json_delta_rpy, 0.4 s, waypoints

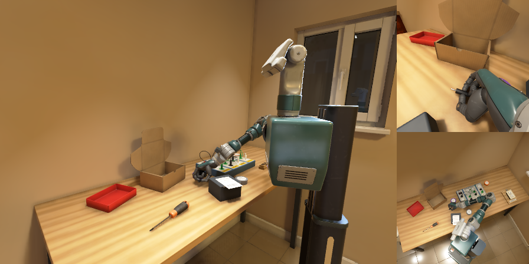R 414 -221 20, 10 51 -86, 98 -18 0, 1, tips 18 35 105, 19 57 106, 7 44 67, -10 40 60, -21 40 54. Base. Camera 170 723 453, 26 -95 -16, -96 -27 2

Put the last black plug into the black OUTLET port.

{"arm": {"position": {"x": 0.3, "y": -0.6, "z": 3.0}, "grip": 0.00, "thumb": {"thumb_x": 0.0, "thumb_y": 7.0, "thumb_z": -2.9}, "index": {"index_x": 1.0, "index_y": -7.8, "index_z": -2.9}, "middle": {"middle_x": 0.0, "middle_y": 0.0, "middle_z": -4.0}, "ring": {"ring_x": 0.0, "ring_y": 0.0, "ring_z": -2.2}, "little": {"little_x": -0.2, "little_y": 0.8, "little_z": -2.7}}}
